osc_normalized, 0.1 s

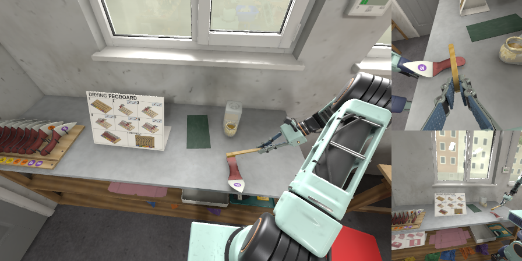R 478 -134 113, -12 70 -70, 98 17 0, 13. Base. Head 6 49. Camera -2 143 762, 66 7 -75, 10 -99 0

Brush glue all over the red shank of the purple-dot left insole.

[-0.055, -0.030, -0.076, 0.084, 0.013, -0.007, 0.87, 0.000, 0.000, 0.000, 0.000, 0.000]
